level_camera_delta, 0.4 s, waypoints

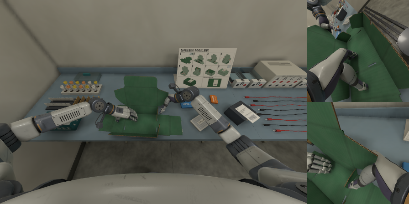R 38 563 403, -62 71 -34, -17 30 94, 88, tips 15 -5 125, 21 99 126, 4 98 125, -12 100 122, -28 100 105. L -173 622 337, 2 99 12, -100 2 -7, 96, tips 15 13 122, 21 -106 124, 4 -106 125, -12 -107 122, -28 -104 102. Base. Head 0 52. Camera 637, 0 79 62, 100 0 0

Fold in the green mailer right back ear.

R498502469500500500501t500500500i500500500m500500500r500500500l500500500 L497513499498499502493t503496501i500501500m499510502r500500500l500500500 B500500500 E499500
